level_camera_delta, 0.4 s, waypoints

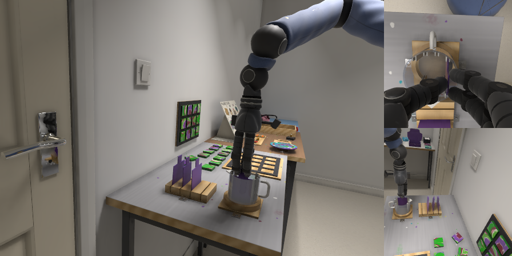R 168 227 637, -1 100 -4, -43 -4 -90, 0, tips 0 -11 177, 15 11 178, -15 11 178. Camera 359, 1 18 98, 100 -6 0

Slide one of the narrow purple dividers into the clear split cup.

R501493500500500500513t500493500i500507500m500507500
